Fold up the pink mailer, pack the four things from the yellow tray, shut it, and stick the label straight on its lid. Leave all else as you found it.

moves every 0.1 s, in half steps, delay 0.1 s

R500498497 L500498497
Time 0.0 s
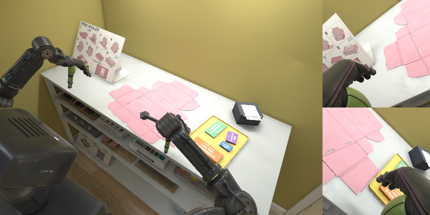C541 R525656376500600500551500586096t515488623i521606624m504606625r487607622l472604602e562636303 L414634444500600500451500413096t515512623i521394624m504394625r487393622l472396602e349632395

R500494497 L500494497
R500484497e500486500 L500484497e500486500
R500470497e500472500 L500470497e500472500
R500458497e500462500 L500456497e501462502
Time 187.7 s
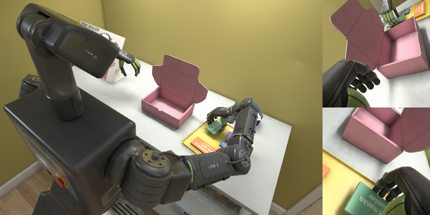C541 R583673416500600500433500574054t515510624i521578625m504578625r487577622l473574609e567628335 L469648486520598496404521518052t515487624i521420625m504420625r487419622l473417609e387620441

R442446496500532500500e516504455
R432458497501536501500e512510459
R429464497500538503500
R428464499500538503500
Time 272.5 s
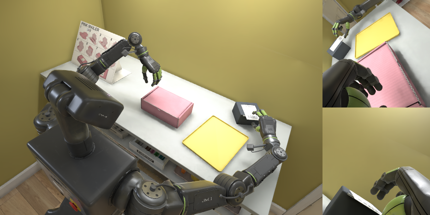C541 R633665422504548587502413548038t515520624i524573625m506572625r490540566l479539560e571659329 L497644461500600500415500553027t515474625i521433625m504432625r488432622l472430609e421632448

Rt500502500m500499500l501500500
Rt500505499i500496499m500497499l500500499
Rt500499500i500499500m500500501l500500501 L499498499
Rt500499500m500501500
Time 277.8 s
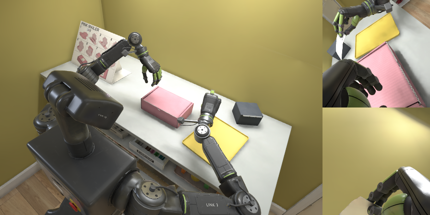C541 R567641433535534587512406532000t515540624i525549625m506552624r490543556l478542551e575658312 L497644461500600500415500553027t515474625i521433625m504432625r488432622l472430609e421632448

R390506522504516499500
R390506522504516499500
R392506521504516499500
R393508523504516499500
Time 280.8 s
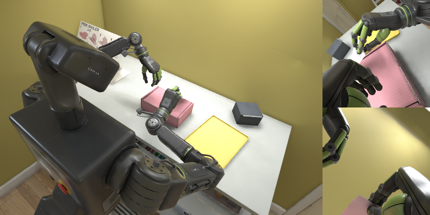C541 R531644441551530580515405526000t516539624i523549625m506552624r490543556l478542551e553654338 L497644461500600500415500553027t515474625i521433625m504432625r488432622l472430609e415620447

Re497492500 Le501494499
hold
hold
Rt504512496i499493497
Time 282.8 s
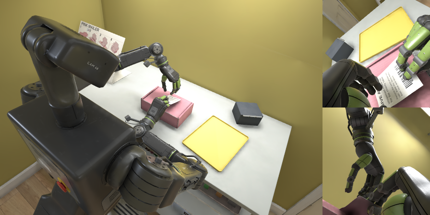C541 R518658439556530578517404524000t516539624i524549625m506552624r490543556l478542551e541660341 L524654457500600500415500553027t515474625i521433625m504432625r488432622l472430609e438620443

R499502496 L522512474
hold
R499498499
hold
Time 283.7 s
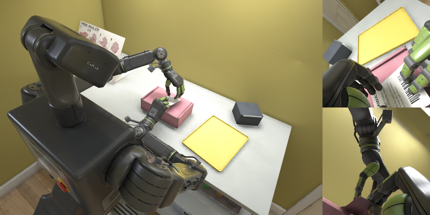C541 R518659439556530578517404524000t516539624i524549625m506552624r490543556l478542551e541661341 L528656453500600500415500553027t515474625i521433625m504432625r488432622l472430609e441622441

hold
hold
L500506497
L500516497
L500522497e501504499
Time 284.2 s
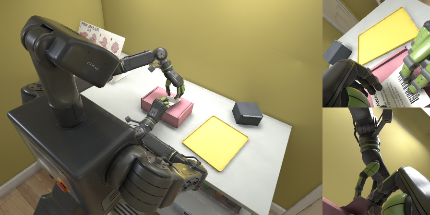C541 R518658439556530578517404524000t516539624i524549625m506552624r490543556l478542551e541661341 L528657453500600500415500553027t515474625i521433625m504432625r488432622l472430609e441622441

L500522497
L499522499
L499522499
L500512497
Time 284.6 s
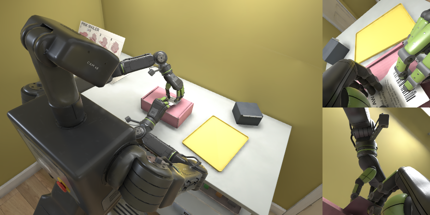C541 R518658439556530578517404524000t516539624i524549625m506552624r490543556l478542551e541661340 L528662453500600500415500553027t515474625i521433625m504432625r488432622l472430609e441623440

hold
Li500499500
hold
Rt501509497i498494498m500498499 Lm499499501
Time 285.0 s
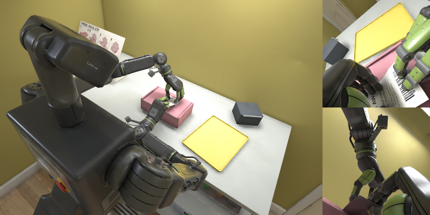C541 R518659439556530578517404524000t516540624i524550625m506551623r490543556l478542551e541661341 L529663452501600500415501553026t515474625i521434625m504433625r488432622l472430609e441624440

Rt500503499i499498499m500499500
Rt500499500i500501500m500501500
Rt500497500i500504500m500503500 Li500498500
Rt500496500i501505501m500506500
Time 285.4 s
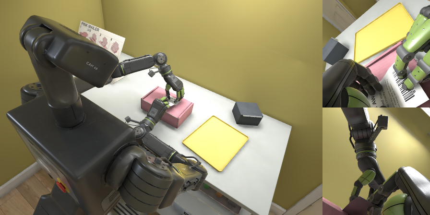C541 R518658439556529578517404524000t516537624i524549625m506552624r490543556l478542551e541661341 L529663452501600500415501553026t515474625i521433625m504433625r488432622l472430609e441624440

Rt500493500i501515500m500507501r500498504l501498502 Lt500499499
Rt500493500i501514501m500506501l500499503 Lt500498499i500500501
Rt500493500m500504501r500498507l501498506 Lm500498502
Ri500502499r500500504l500499504 Lm500498501
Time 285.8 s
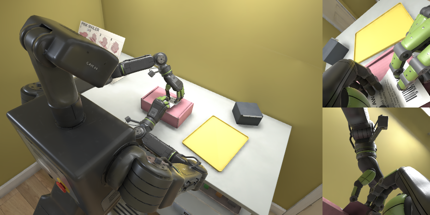C541 R518658439556530578517404524016t515530624i524561626m506560624r490541559l478540554e541661341 L529663452501600500415501553025t515473624i521432625m504434625r488432622l472430609e441624440

Rr500500504l500500502 Lt500501501
Rl500500502 Li500500499
Rr500500502
Rt500501500 Lm501497501
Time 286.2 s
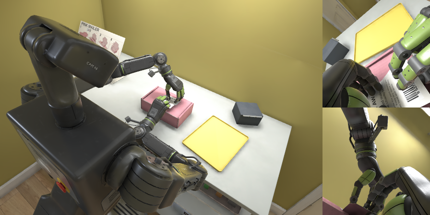C541 R518658439556530578517404524019t515527624i524561625m506561625r490541564l478540558e541661341 L529663452501600500415501553025t515473624i521433625m504434625r488432622l472430609e441624440

Rr500499501l501500501
Rt499502500r500499501 Lt500501500
Rt499502501 Lm500497502
Rl500500501
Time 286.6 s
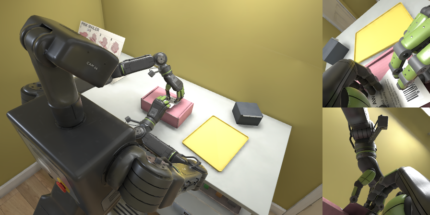C541 R518658439556530578517404524018t515529624i524561625m506561625r490540566l479539559e541661341 L529663453501600500415501553025t515473624i521433625m504433625r488432622l472430609e441624440

Rt500502500
hold
R499498496 Lt499501500
R496498493
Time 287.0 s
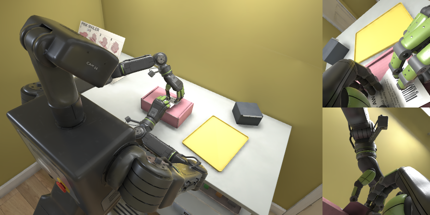C541 R518658439556530578517404524016t515531624i524561625m506561625r490540566l479539560e541661341 L529663452501600500415501553025t515473624i521433625m504433625r488432622l472430609e441624440

R495498491t499500500 Lt499502500
R495496491 Lm499496502
R493496490
R492496488
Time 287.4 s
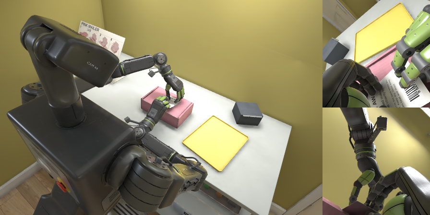C541 R518658438556530577517404524018t515529625i524561625m506561625r490540566l479539560e541661340 L529663452501600500415501553026t515474624i521433625m504434625r488432622l472430609e441624440

R492496488 Lm500495503
R492494488t499503499
R491494487
R489494485t500504498 Lt500499501m499494503
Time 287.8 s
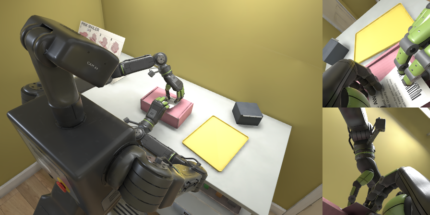C541 R517658436556529577517404524018t514528625i524561625m506561625r490540566l479539560e541661339 L529663452501600500415501553027t515475624i521433625m504434625r488432622l472430609e441624440

R489496485t501503499 Lt500499500
R493496487 L499508501
R493496487e501500501
R492498488t500500501e501500501
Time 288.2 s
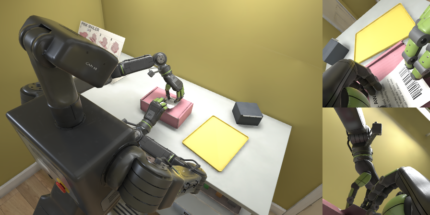C541 R515658433556529578517404524014t515532624i524561625m506561625r490540566l479539560e540662338 L528663452501600500415501553026t515474624i521433625m504433625r488432622l472430609e441624440

R495498491e499500501 Lm499494502
hold
hold
hold
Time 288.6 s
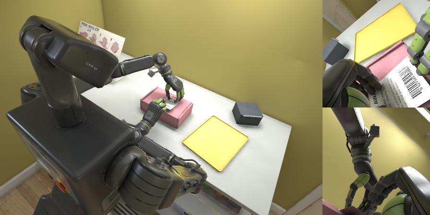C541 R514657432556529578517404524015t515532625i524561625m506561625r490540566l479539560e541662338 L528663452501600500415501553026t515474624i521433625m504432626r488432622l472430609e441624440

Lm500495501
hold
hold
R536490475497486503500t500496500i500504501m500504501 L489506483t500501501m500496502
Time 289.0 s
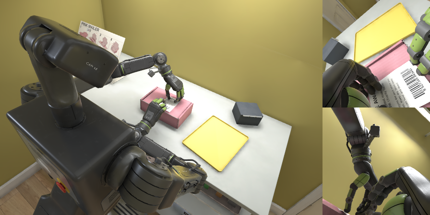C541 R514657432556530578517404524015t515532625i524561625m506561625r490540566l479539560e541662338 L528663453501600500415501553026t515473624i521433625m504431625r488432622l472430609e441624440

R573482449493470504500t500494500i500506501m500507501 L479506465500498503500m500497502
R592478437491464505500t500493500i500507500m500507500e625430390 L474504454500498503500
R587478438491464505500t500496500i500504500e608416390 L474504454t502501500m500499501
R580478451491468505500t500496500i500504500m500504500e585414397 L476506462m501500500
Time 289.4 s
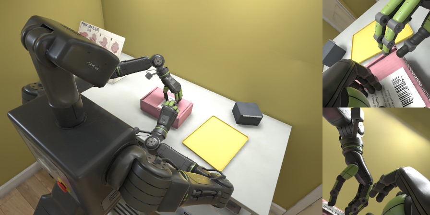C541 R528655423538535585514406532028t515526625i524568626m506568625r490540566l479539560e558654324 L525663446500600501414500552028t513474625i521433625m504429626r488432622l472430609e436626442

R572478463491472502500t500496500i500504500m500504500e562416408 L480504472t501500500m501500500
R566480474490474501500 L484504480m500501500
R566482480490474501500t500497500i500503500m500503500 L486502485
R566482483491476502500 L486502485m500501500
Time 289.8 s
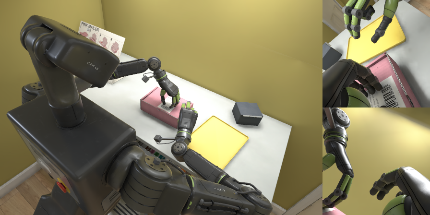C541 R542651416519542589508409541036t515522625i524572626m506572625r490540566l479539560e572636303 L522663441500600500414500552028t515474625i521433625m504431626r488432622l472430609e430628442

R564480481491476502500t500497500i500502500m500503500 L488502484
R563480480490474501500m500502500 L488502484m500501500
R560482483492476500500 L489502488t500505499i500495500m500495500r500495500l501495500
R537488490494486500500 L500500506500498500500t500506499m500494500
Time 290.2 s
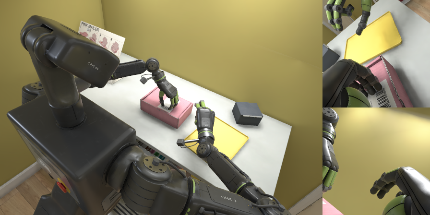C541 R556647411502548587501412548041t514519625i524574626m506575625r490540566l479539560e575625290 L520663438500600500414500552027t515474625i521432625m504432625r488432622l472430610e428629443

R510496496 L515500525t500507500i500495501m500492501r500495500l500495500
L525498539m500494501
L528500545t500501500i500499500m500495500
L529500546m500496501r500499500
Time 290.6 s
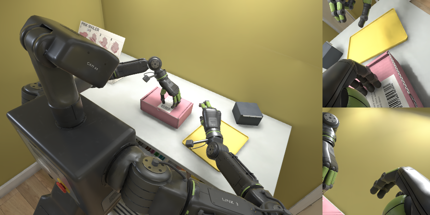C541 R559647410499550587499413550042t514519625i524575626m506575625r490540566l479539560e575622287 L524663444500600500414500551040t515481624i521427626m504426625r487426622l472424610e432628442

L529500546i500499500m500497501
L531500548
L528502545
L516502526m500499501
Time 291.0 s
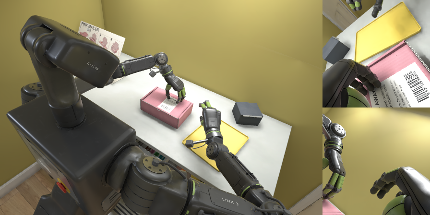C541 R559647410499550587499413550042t514519625i524575626m506575625r490540566l479539560e575622287 L530663453500600500414500551041t515480624i521426626m505424625r487426622l472424610e442624440

L504502510m499499501
hold
Lt500500501m499499501
Lm499500501
hold
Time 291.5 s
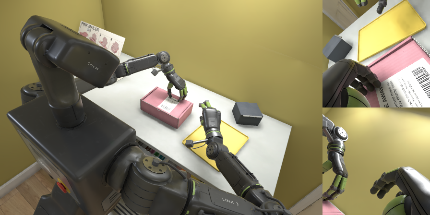C541 R559647410499550587499413550042t514519625i524575626m506575625r490540566l479539560e575622287 L532663456500600500414500551040t515480624i521426626m504424626r487426622l472424610e446622438

Lm500501500
R496498501 Lt499501500
hold
R496498501 Lm500501500
hold
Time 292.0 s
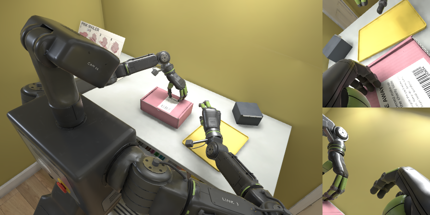C541 R559647411499550587499413550042t514519625i524575626m506575625r490540566l479539560e575622287 L532662456500600500414500551040t516480625i521426626m504425626r487426622l472424610e446622438

Lm500502500
L489504491t499498500i500501500m500501500r500505500l500504500
L477504475t500493499i500504499m500502499e468514513
L468504459t501488498i500506499m500503499r500505500l500505500e453518516
R497496500500500500500 L464504452t502485497i500508499m501505499e448518515
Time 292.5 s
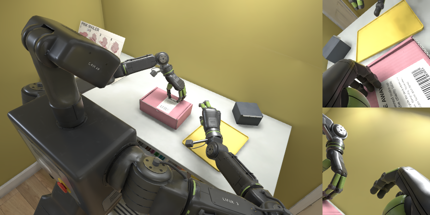C541 R559647411499550587499413550042t514519625i524575626m506575625r490540566l479539560e575622287 L530663453500600501414500551036t514477624i521428625m503425625r487430622l472428610e443623440

L462504448t502488497m501505499r500502500l500503500
L460502445t501492498i500505499m501505499r500503500l500503500
L458502443t500498500m500504500r500504500l500503500
L458502443t500498500i500502500m500504500l500503500
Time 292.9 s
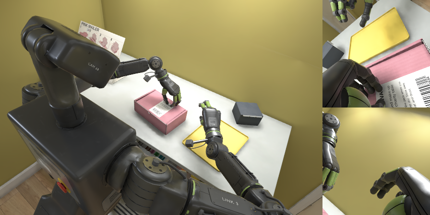C541 R559647411499550587499413550042t514519625i524575626m506575625r490540566l479539560e575622287 L523663442501600501414500551015t516463621i521437624m504431624r488434622l472432610e432627442

L466502455t500497500i500502500m500503500
L481502477t500496499i500502500m500503500
Lt500496499i500502500m500503500
R497498500 L496502498499500501500i500502500m500503500
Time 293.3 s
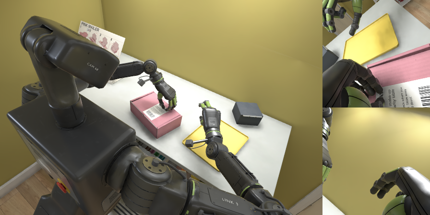C541 R559647411499550587499413550042t514519625i524575626m506575625r490540566l479539560e575622287 L518663435501600501414500551008t516460621i521439624m504434624r488436622l472434610e425629443

Lt500498500i500502500
L490490501t499512504i500495502m500501501r500499500l501499500
L484470504m500500502
L475454515500498500500t499513502i500493501m501497501r500496500l500496500
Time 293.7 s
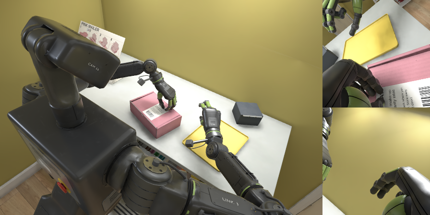C541 R559647411499550587499413550042t514519625i524575626m506575625r490540566l479539560e575622287 L517662435500600500414500551013t515464623i521438625m504436625r488435622l472434610e425629443

L461454525499494499500m500497500
L443460539497488497500t500508500i500493500m500493500r500493500l500493500
L430466551499486496500m500495500
L421468559499484496500t500509500i500492500m500492500r500492500l500492500
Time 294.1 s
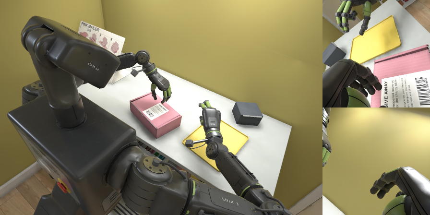C541 R559647411499550587499413550042t514519625i524575626m506575625r490540566l479539560e575622287 L508653441502600499411502545031t515476624i521430625m504430625r487429622l472427610e418626445

L421470559499484496500i500494500e422482501
L421470556499484496500t500509500i500492500m500492500r500492500l500492499
L421468559499484496500i500494500
L420470558497484497500t500508500i500492500m500492500r500492500l501495500
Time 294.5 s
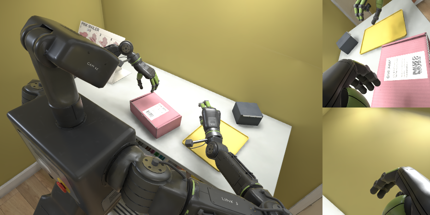C541 R559647411499550587499413550042t514519625i524575626m506575625r490540566l479539560e575622287 L492647454506600499406506534049t515485624i521421625m504421625r487420622l472419609e401623445

L421470559497484497500i500494500
L439476546497488497500
L469488520l500498500
Ll499497500
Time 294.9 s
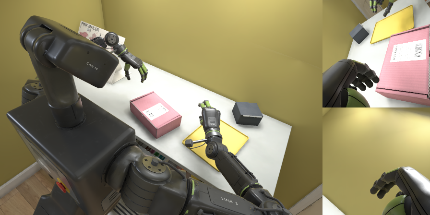C541 R559647411499550587499413550042t514519625i524575626m506575625r490540566l479539560e575622287 L477642465509600498404509525062t514491624i521415625m504415625r487414622l473415609e388620443

hold
Ll500499500
hold
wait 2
R499498496
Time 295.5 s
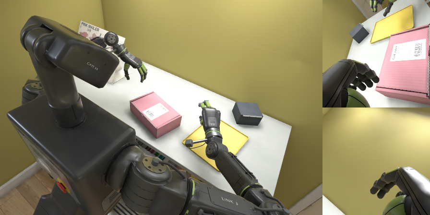C541 R559647411499550587499413550042t514519625i524575626m506575625r490540566l479539560e575622287 L477642465508600498404508525062t515492624i521415625m504415625r487414622l473412609e388620443

hold
hold
hold
hold
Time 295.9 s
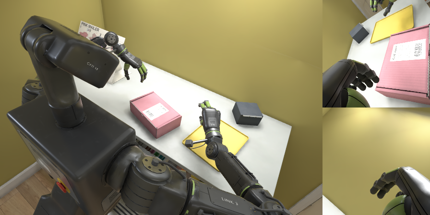C541 R559647411499550587499413550042t514519625i524575626m506575625r490540566l479539560e575622287 L477642465508600498404508525062t515492624i521415625m504415625r487414622l473412609e388620443

hold
hold
hold
hold
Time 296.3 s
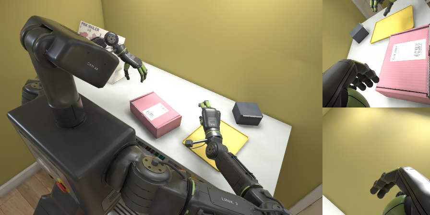C541 R559647411499550587499413550042t514519625i524575626m506575625r490540566l479539560e575622287 L477642465508600498404508525062t515492624i521415625m504415625r487414622l473412609e388620443

hold
hold
hold
hold
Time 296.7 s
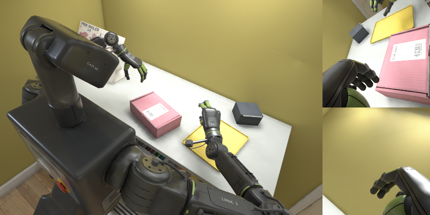C541 R559647411499550587499413550042t514519625i524575626m506575625r490540566l479539560e575622287 L477642465508600498404508525062t515492624i521415625m504415625r487414622l473412609e388620443

done
